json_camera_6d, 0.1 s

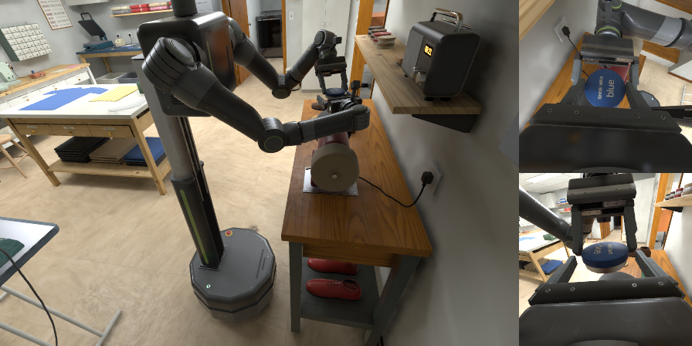R 292 -300 973, -14 -58 80, 99 -15 6, 110. L 290 -322 955, 15 98 -14, -99 14 -6, 74. Camera 1553, -9 -80 -59
{"right": {"position": [0.292, -0.300, 0.973], "rotation": [-0.087, -0.801, -0.593, 0.986, -0.155, 0.064], "gripper": 0.110}, "left": {"position": [0.290, -0.322, 0.955], "rotation": [0.042, -0.144, -0.989, -0.987, 0.145, -0.063], "gripper": 0.074}}

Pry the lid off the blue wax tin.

{"right": {"position": [0.292, -0.300, 0.973], "rotation": [-0.088, -0.801, -0.593, 0.986, -0.155, 0.063], "gripper": 0.110}, "left": {"position": [0.291, -0.320, 0.954], "rotation": [0.042, -0.145, -0.989, -0.987, 0.146, -0.063], "gripper": 0.065}}
